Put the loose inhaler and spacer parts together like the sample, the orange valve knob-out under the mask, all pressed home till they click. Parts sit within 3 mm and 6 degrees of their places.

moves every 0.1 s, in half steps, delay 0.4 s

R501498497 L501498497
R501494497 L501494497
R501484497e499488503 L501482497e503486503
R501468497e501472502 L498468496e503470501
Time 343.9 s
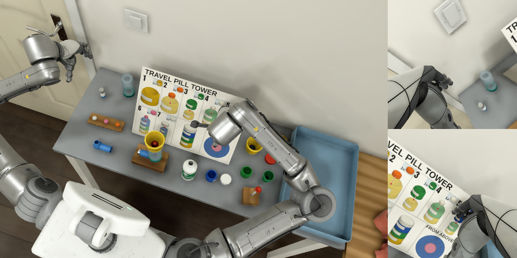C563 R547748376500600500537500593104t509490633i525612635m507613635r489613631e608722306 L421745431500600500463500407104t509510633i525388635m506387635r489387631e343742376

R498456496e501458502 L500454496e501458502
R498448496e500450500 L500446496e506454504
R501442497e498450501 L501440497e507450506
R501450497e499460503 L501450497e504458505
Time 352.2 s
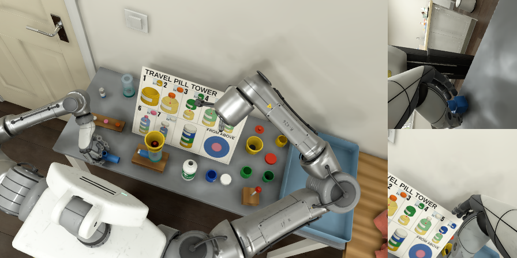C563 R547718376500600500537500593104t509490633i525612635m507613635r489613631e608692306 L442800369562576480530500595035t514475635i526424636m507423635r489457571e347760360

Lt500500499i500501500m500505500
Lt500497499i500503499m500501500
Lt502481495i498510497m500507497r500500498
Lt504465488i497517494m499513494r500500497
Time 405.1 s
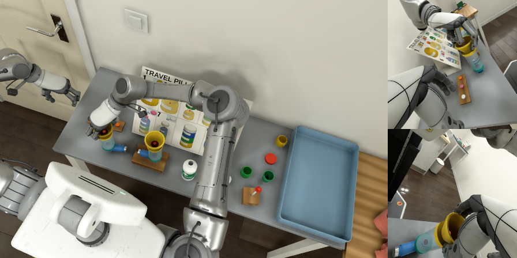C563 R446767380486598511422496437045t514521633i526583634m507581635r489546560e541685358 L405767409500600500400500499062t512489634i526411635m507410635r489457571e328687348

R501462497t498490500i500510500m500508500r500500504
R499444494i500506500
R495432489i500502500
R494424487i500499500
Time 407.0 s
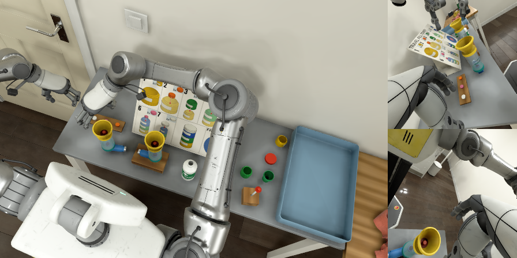C563 R446740380486598511422496437091t510498634i526605636m507604635r489543571e543668353 L405767409500600500400500499062t512489634i526411635m507410635r489457571e328687348

hold
hold
hold
hold
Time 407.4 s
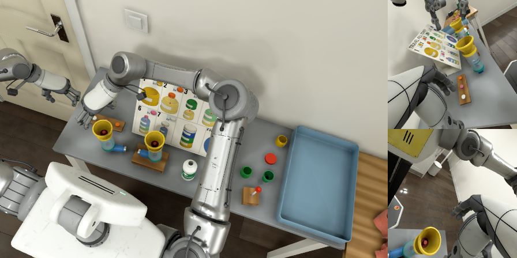C563 R446740380486598511422496437091t510498634i526605636m507604635r489543571e543668353 L405767409500600500400500499062t512489634i526411635m507410635r489457571e328687348

hold
hold
hold
hold
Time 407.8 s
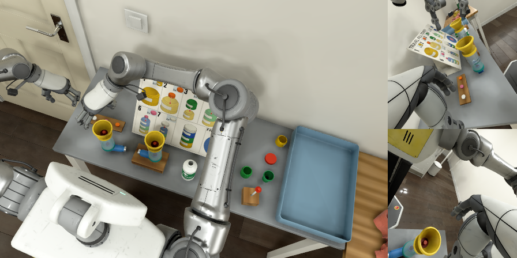C563 R446740380486598511422496437091t510498634i526605636m507604635r489543571e543668353 L405767409500600500400500499062t512489634i526411635m507410635r489457571e328687348

done
